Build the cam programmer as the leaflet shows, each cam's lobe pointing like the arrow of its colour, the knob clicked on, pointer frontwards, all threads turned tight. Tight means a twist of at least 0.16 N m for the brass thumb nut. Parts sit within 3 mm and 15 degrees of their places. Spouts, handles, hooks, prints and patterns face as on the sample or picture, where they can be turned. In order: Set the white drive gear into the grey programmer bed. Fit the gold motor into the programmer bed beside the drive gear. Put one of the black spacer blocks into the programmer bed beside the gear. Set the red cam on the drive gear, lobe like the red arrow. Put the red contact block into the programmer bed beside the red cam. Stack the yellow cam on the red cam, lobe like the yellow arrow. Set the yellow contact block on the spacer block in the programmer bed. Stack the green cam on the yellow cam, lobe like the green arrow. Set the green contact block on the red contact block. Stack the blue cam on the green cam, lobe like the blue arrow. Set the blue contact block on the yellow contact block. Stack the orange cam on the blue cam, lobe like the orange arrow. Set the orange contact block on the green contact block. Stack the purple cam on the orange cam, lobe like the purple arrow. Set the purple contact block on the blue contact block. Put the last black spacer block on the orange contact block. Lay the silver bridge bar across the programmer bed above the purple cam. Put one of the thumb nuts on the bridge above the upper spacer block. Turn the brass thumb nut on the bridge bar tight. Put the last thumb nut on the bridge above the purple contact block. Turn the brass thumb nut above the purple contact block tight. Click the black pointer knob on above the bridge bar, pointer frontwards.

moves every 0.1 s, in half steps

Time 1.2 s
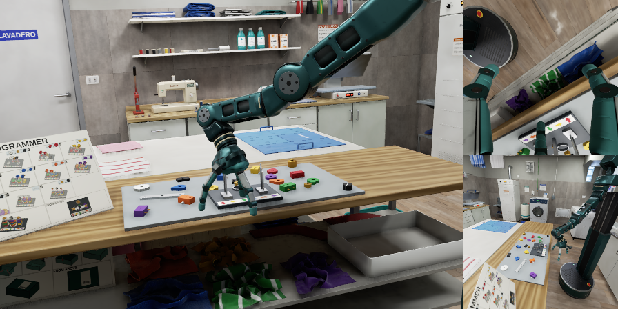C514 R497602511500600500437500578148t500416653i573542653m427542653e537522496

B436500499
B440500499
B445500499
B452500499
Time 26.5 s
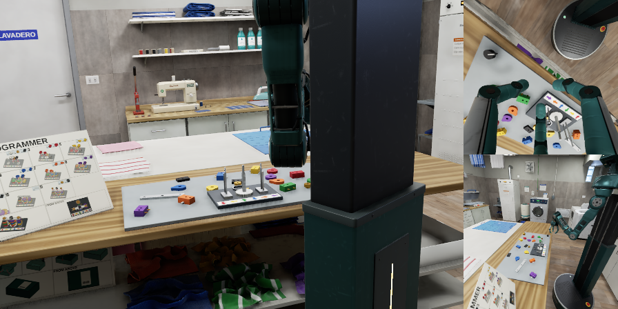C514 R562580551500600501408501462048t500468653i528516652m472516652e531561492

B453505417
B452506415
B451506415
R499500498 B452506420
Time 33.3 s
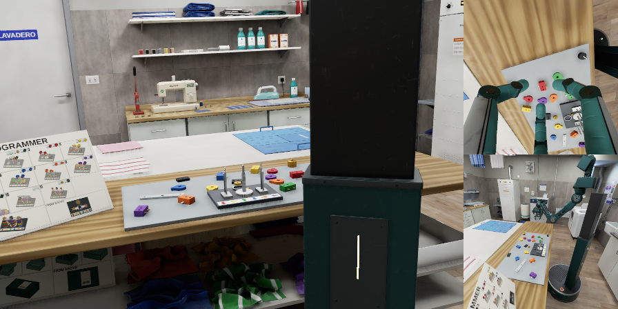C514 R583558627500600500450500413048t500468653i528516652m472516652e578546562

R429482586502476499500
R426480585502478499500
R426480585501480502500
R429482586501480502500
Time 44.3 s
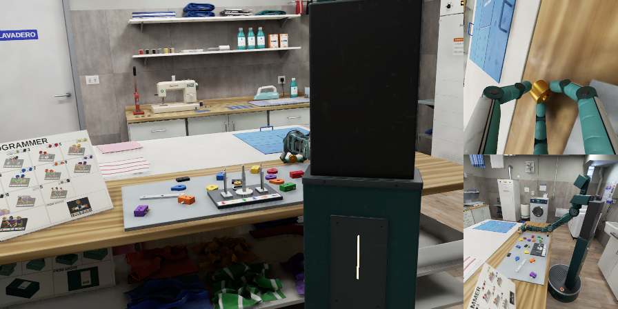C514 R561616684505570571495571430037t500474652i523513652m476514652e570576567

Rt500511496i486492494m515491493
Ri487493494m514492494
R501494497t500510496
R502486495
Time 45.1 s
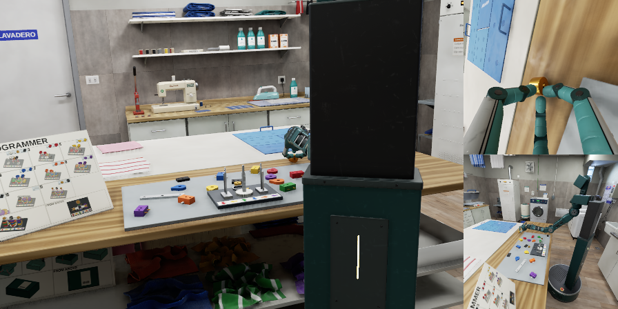C514 R563612681506574567493567426015t500482650i513507648m488507649e571579564

R503490477479500503500
hold
hold
hold
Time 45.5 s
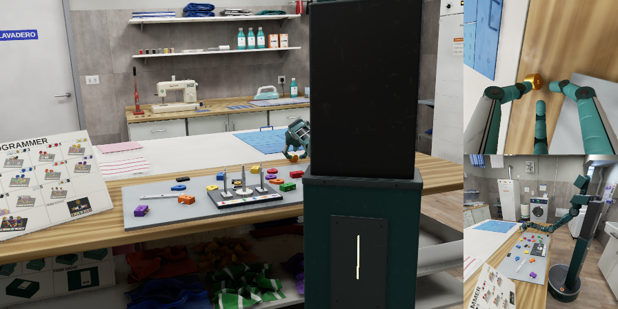C514 R563611678505580560493560420035t500474652i522513652m478513652e571579564

R502496487489500501500
R506492474476500502500
R508490466470500503500
R509494463468502504500
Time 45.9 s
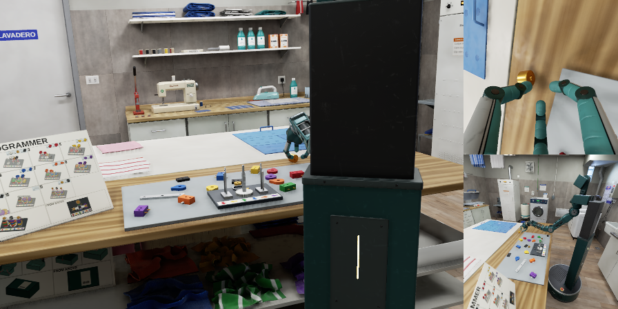C514 R564610673504588547492548412035t500474652i522513652m478513652e572578565

R509496463465502503500
R509496463465502503500
R511498462465502503500
R511498462465502503500
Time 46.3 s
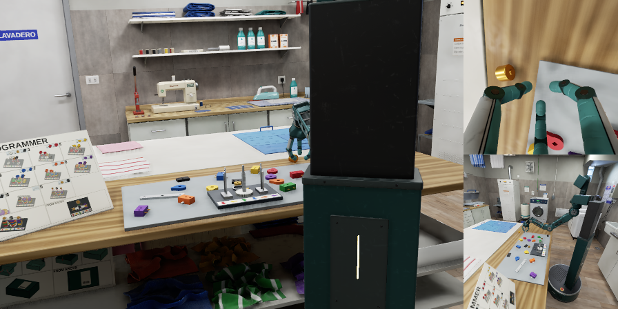C514 R566609664502597523489524403035t500474652i522513652m478513652e572574569

R511498462465502503500
R509500463466502505500
R509500463466502505500
R511502462465502503500
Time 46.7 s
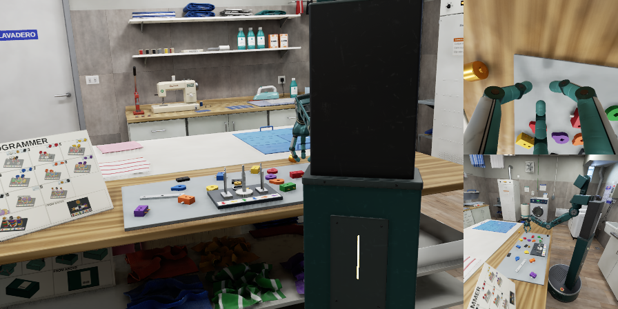C514 R568609654498600498488498401035t500474652i522513652m478513652e574568574

R511502462465502503500
R510502465468502504500
R509504467470500503500
R508504470471500502500
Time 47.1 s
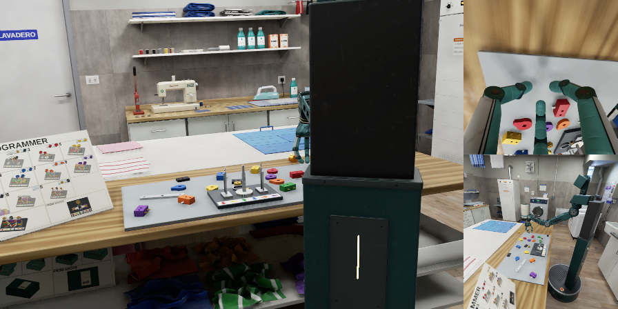C514 R570610645496596473487473405035t500474652i522513652m478513652e576562579

R505504476479502503500
R505504484485502502500
R503504489491500500500
R501504493496500500500
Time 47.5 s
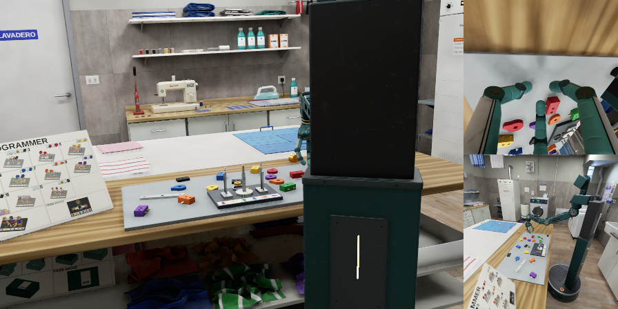C514 R571611641495592461487461409035t500474652i522513652m478513652e576558582

R501504493
R502504495498500501500
hold
hold
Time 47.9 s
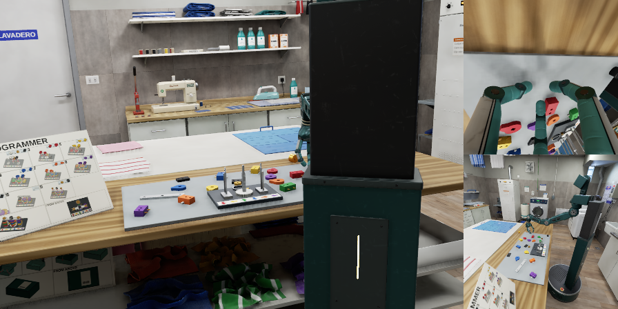C514 R571611640494591460487459410035t500474652i522513652m478513652e577559581

hold
R498498508506500499500
R495496516515500498500
R492494527523498496500
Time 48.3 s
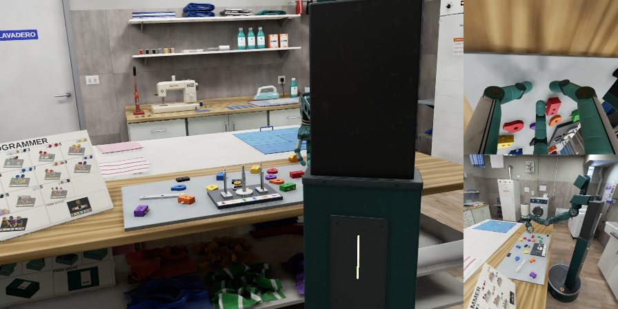C514 R571611642495593465487464407035t500474652i522513652m478513652e576560581

R489492538530496497500t500497500i502501500m497502500
R485490547539496496500t500491500i507504500m492504500
R486490552544498496500t500492500i507504500
R485492554544498496500
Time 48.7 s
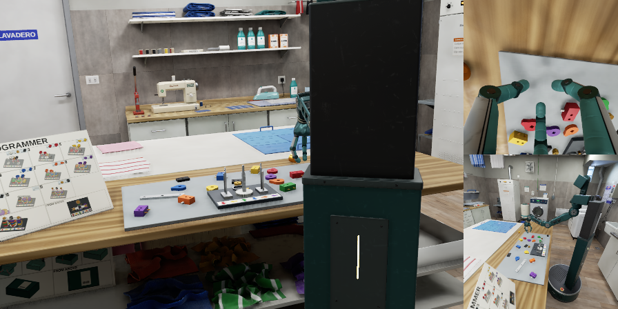C514 R568609653498600492488492401048t500467652i527516652m472516653e574566576

R485496554545496495500
R485500554545496495500
R485502554545498495500
R485504554545498495500
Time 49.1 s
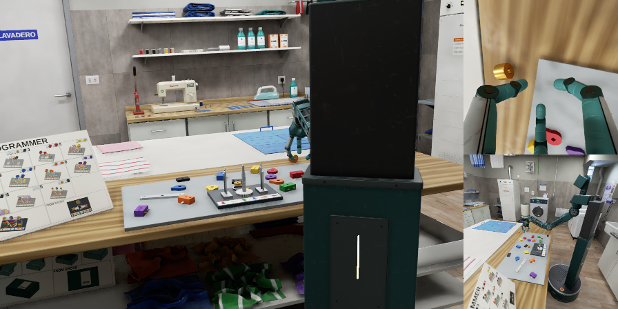C514 R565609666501597526491526404052t500466652i530517652m470517653e572573571

R487506553545496495500
R486506549541496495500
R488506544535498497500
R491504533526498497500
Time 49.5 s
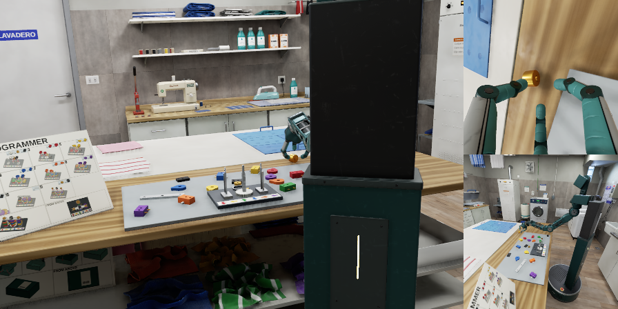C514 R562610678503585553494553416052t500466652i530517652m470517653e571576567

R495502519518498499500
R496502509
R499500503504500500500
R501498502502500499500
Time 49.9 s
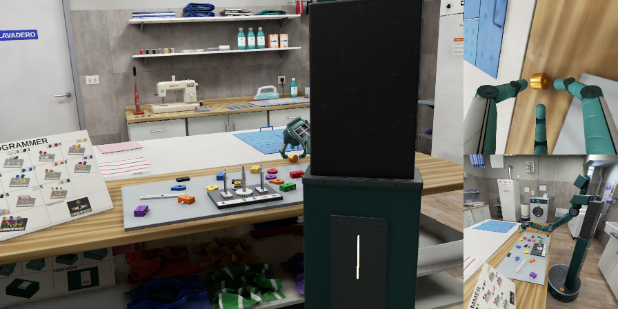C514 R561610681503580560495560420052t500466652i530517652m470517653e570576567

hold
R502500499498502501500t500501500i499499500m501499500
R503500501498508508500i499500500m501500500
R503498501496516518500
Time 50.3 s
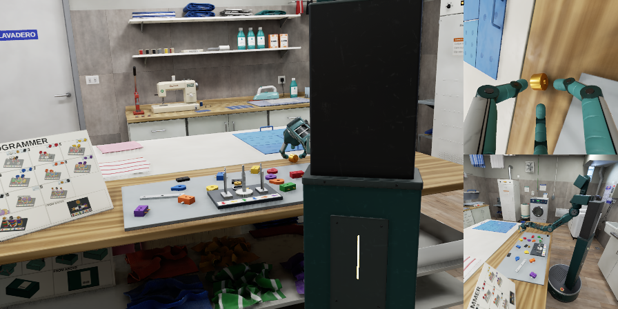C514 R561610681503580559492559420051t500466652i529517652m471517652e570576567

R505498502493530529500
R508498502490540540500
R508498502488546548500
R511498503488552553500
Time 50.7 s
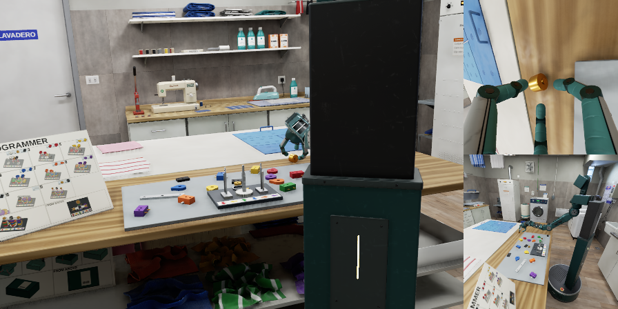C514 R562610681495584554454546424051t500467652i529517652m471517652e570571571

R511496503487554553500
R510498501487554553500
R510498501487552553500
R510498501487552553500
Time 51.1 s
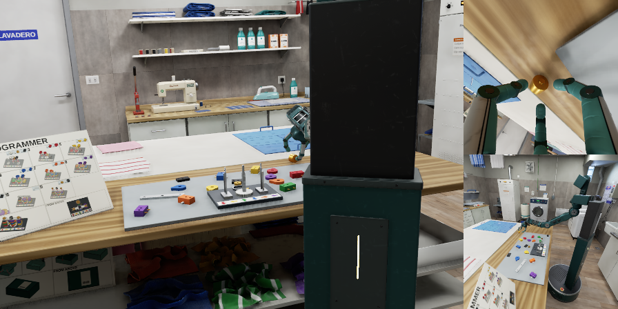C514 R564610681481584550415512448051t500467652i529517652m471517652e570563578

R510498501487548551500
R508498502490542543500
R507498501491532533500
R504498500494522522500
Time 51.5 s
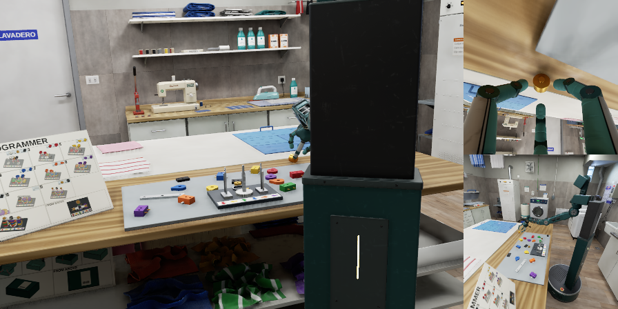C514 R566609682470581551405478478051t500467652i529517652m471517652e573556582

R502500499497512511500
R500500500
hold
hold
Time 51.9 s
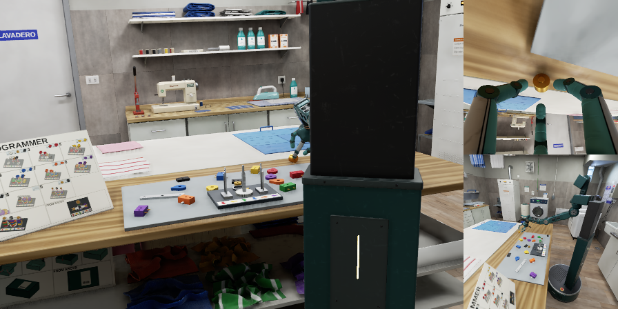C514 R566609682469580552405474484051t500467652i529517652m471517652e574555583

hold
R500498500
Re500512500
Re500520500
Re500526500
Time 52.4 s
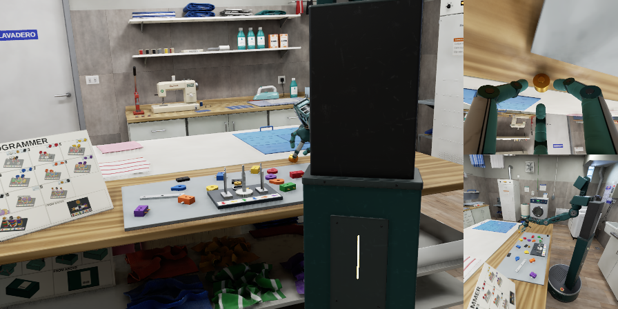C514 R566609682469580552405474484051t500467652i529517652m471517652e574558583

Re500528500
Re500532500
Re499532503
Re499532503
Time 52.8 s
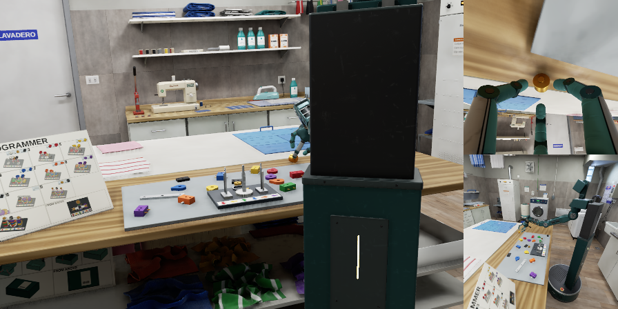C514 R566609682469580552405474484051t500467652i529517652m471517652e574564583

R500498500e500532504
Re500530504
Re500528504
Re500526504
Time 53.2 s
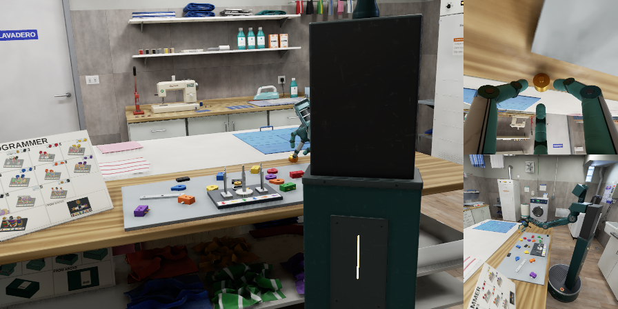C514 R566609682469580552405474484051t500467652i529517652m471517652e574571584

Re500522504
R500500500e500518504
R500502500e499512503
Re501508502
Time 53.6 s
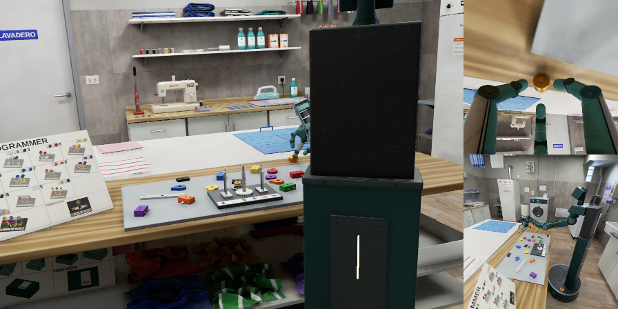C514 R566609682469580552405474484051t500467652i529517652m471517652e574575585

hold
hold
hold
hold
R497506504500498500500
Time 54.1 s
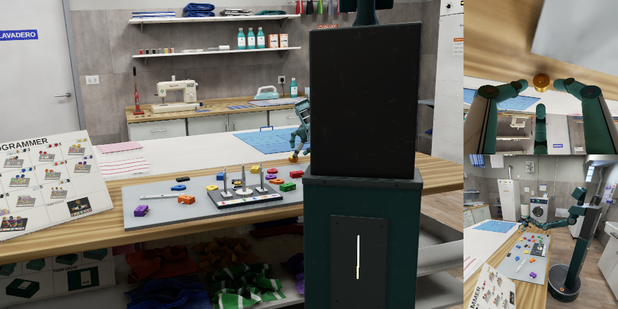C514 R566609682469580552405474484051t500467652i529517652m471517652e574576585

R495512507
R492518511500498500500
R490522515
R490522515500498500500
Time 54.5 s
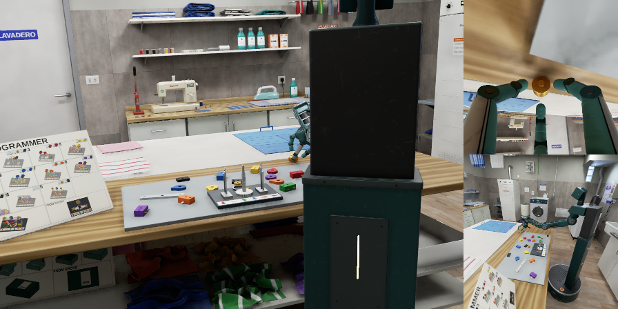C514 R565613684468580551405474482051t500467652i529517652m471517652e573573587

R491518512
R493514508
R497510506t500503500i498499500m502499500
R499506503t500505500i496498500m504497500
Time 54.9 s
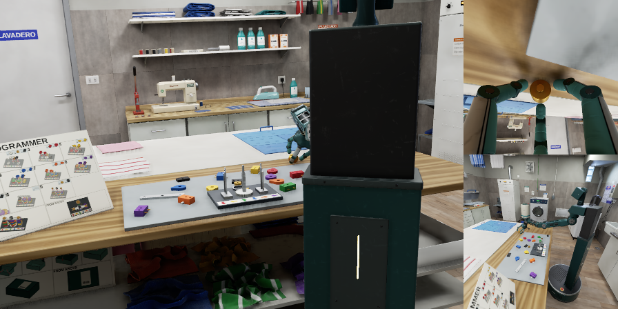C514 R563616686468580551405474482050t500467652i529517652m471517652e572569588

R499502503i496498500
Rt500505500i496498500m504497500
Rt500504500i496498500m504497500
Rt500505499i493496498m507496498
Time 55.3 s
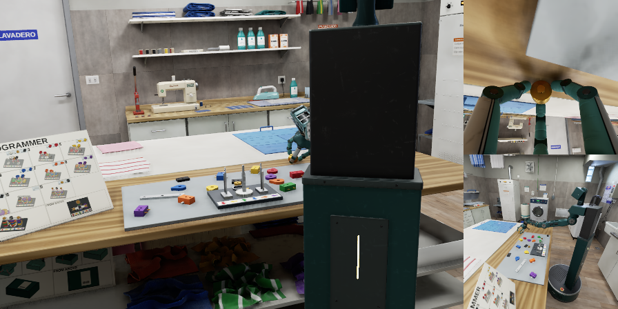C514 R563616686468580551405474482040t500473653i525514653m475514653e572569588

Rt500516493i479488489m521488489
Rt500525487i469482480m531482480
Rt500522489i473484484m525486485
Rt500520490i476486486m520489489
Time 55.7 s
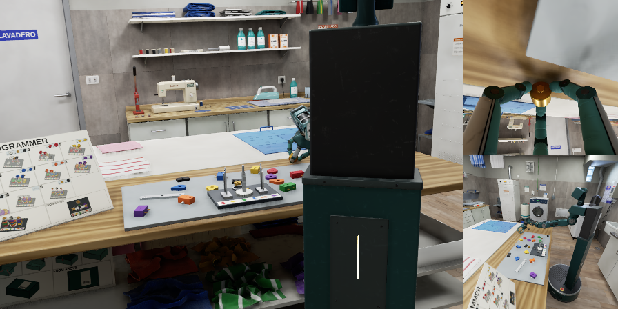C514 R563617686468580551405474482033t500474652i522513651m481511650e572569588

R500496500t500519491i476486487m519489490
R502494499t500520491
R501490497t500521490i476485486m520488489
R503490496
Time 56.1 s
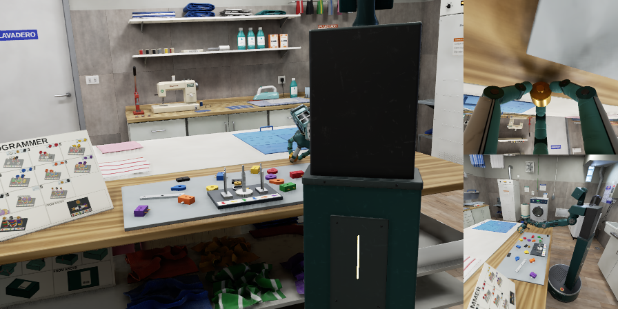C514 R563615686468580551405474482033t500474652i522513651m480511650e572569588

R501492497i476485486
Ri476484486
Ri476484486m520488490
Ri476484486
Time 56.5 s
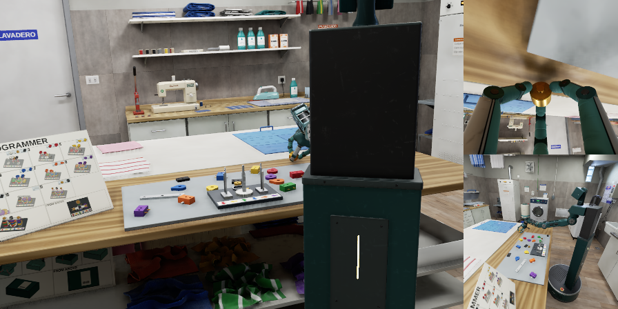C514 R563615686468580551405474482033t500474652i522513651m480511650e572570588

R500498500i476484486m520488490
R501492493i477484486m520488489
R503488485498498497500t500520490i477484486m519488489
R503490477495494491500i477484487m519488490
